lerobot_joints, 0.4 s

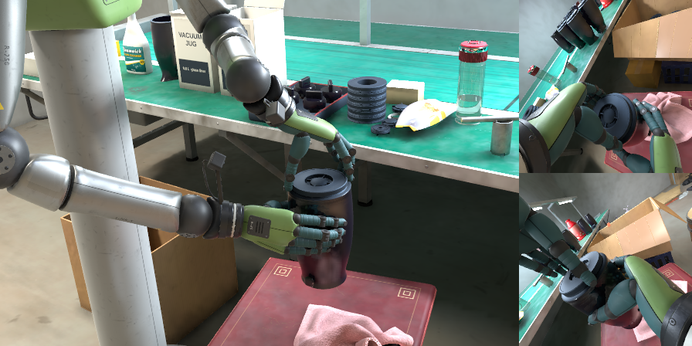R joints -7 22 -41 80 70 28 32, 448 -98 692, 60 75 -28, 78 -62 1, 96, tips 15 -12 123, 21 110 122, 3 110 123, -13 107 122, -28 100 104. L joints 32 -2 -73 82 -9 -96 91, 460 -86 758, 4 2 -100, -92 -38 -4, 95, tips 15 11 123, 21 -99 125, 4 -98 125, -12 -95 121, -27 -93 108. Camera 567 -1081 1244, -19 89 -42, 98 18 -7
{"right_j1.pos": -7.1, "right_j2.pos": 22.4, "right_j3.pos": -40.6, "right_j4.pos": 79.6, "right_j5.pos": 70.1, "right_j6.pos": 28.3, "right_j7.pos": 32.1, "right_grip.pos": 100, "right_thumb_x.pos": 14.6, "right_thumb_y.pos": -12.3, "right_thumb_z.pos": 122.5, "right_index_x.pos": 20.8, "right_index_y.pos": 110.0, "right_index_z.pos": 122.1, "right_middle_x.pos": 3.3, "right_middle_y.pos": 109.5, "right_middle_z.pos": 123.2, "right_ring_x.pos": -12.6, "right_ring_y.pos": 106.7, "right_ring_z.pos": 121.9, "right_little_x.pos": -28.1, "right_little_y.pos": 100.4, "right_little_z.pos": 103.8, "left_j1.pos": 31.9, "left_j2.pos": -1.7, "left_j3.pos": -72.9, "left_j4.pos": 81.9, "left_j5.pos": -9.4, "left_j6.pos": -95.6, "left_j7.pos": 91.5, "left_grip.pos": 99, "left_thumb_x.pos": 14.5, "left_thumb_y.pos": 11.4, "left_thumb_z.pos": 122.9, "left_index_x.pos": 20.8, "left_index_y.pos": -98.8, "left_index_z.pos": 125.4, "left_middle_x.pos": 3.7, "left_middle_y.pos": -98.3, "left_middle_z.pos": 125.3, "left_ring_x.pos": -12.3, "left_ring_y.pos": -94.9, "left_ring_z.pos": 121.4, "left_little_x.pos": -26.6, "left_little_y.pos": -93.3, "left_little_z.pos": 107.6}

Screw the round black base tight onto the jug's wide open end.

{"right_j1.pos": -7.2, "right_j2.pos": 22.5, "right_j3.pos": -40.7, "right_j4.pos": 79.8, "right_j5.pos": 70.0, "right_j6.pos": 28.4, "right_j7.pos": 32.2, "right_grip.pos": 96, "right_thumb_x.pos": 13.3, "right_thumb_y.pos": 15.7, "right_thumb_z.pos": 124.6, "right_index_x.pos": 20.8, "right_index_y.pos": 83.1, "right_index_z.pos": 128.0, "right_middle_x.pos": 4.0, "right_middle_y.pos": 98.5, "right_middle_z.pos": 124.5, "right_ring_x.pos": -11.1, "right_ring_y.pos": 94.9, "right_ring_z.pos": 124.3, "right_little_x.pos": -28.1, "right_little_y.pos": 100.4, "right_little_z.pos": 103.8, "left_j1.pos": 36.7, "left_j2.pos": 6.9, "left_j3.pos": -78.9, "left_j4.pos": 89.2, "left_j5.pos": -0.6, "left_j6.pos": -81.1, "left_j7.pos": 76.8, "left_grip.pos": 80, "left_thumb_x.pos": 15.2, "left_thumb_y.pos": -13.3, "left_thumb_z.pos": 127.5, "left_index_x.pos": 20.8, "left_index_y.pos": -83.6, "left_index_z.pos": 126.5, "left_middle_x.pos": 4.2, "left_middle_y.pos": -90.4, "left_middle_z.pos": 125.3, "left_ring_x.pos": -12.4, "left_ring_y.pos": -91.9, "left_ring_z.pos": 121.5, "left_little_x.pos": -27.6, "left_little_y.pos": -93.4, "left_little_z.pos": 107.8}
